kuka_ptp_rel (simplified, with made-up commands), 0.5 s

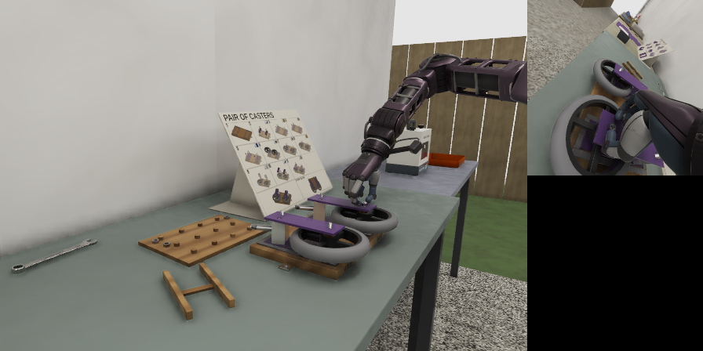R joints 106 48 -128 119 76 -26 17, 437 -84 76, 0 0 -100, 50 87 0, 11, tips 15 23 90, 15 56 92, 5 37 62, -8 34 56, -19 34 49. Torso joints 640. Base. Camera 371 726 307, 34 -92 -21, -94 -35 1

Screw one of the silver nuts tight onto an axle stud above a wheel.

PTP_REL {A1 -11.77, A2 -0.81, A3 16.09, A4 -13.47, A5 38.86, A6 -18.46, A7 -64.67}
